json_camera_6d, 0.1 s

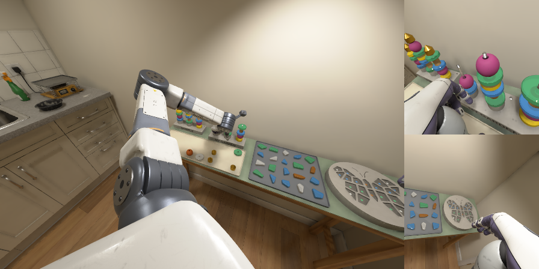R 365 54 225, 0 77 64, 89 -29 35, 96, tips 15 -12 123, 21 106 124, 4 106 125, -13 107 122, -28 104 102. L 129 2 796, 29 63 72, 44 58 -69, 36, tips 15 -11 124, 15 -82 125, 7 -43 74, -10 -40 66, -21 -39 59. Base. Head 63 40. Camera 609, 0 -77 -64
{"right": {"position": [0.365, 0.054, 0.225], "rotation": [-0.458, -0.568, 0.683, 0.889, -0.293, 0.352], "gripper": 0.096, "thumb": [0.015, -0.012, 0.123], "index": [0.021, 0.106, 0.124], "middle": [0.004, 0.106, 0.125], "ring": [-0.013, 0.107, 0.122], "little": [-0.028, 0.104, 0.102]}, "left": {"position": [0.129, 0.002, 0.796], "rotation": [0.848, -0.518, 0.110, 0.443, 0.578, -0.685], "gripper": 0.036, "thumb": [0.015, -0.011, 0.124], "index": [0.015, -0.082, 0.125], "middle": [0.007, -0.043, 0.074], "ring": [-0.010, -0.040, 0.066], "little": [-0.021, -0.039, 0.059]}, "base": [0.000, 0.000, 0.000], "head": [1.094, 0.694]}

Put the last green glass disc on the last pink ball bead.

{"right": {"position": [0.365, 0.054, 0.225], "rotation": [-0.459, -0.568, 0.683, 0.889, -0.293, 0.353], "gripper": 0.096, "thumb": [0.015, -0.012, 0.123], "index": [0.021, 0.106, 0.124], "middle": [0.004, 0.106, 0.125], "ring": [-0.013, 0.107, 0.122], "little": [-0.028, 0.104, 0.102]}, "left": {"position": [0.174, 0.037, 0.783], "rotation": [0.847, -0.519, 0.112, 0.442, 0.573, -0.690], "gripper": 0.037, "thumb": [0.015, -0.011, 0.124], "index": [0.015, -0.082, 0.126], "middle": [0.007, -0.043, 0.074], "ring": [-0.010, -0.041, 0.066], "little": [-0.021, -0.039, 0.060]}, "base": [0.000, 0.000, 0.000], "head": [1.092, 0.693]}
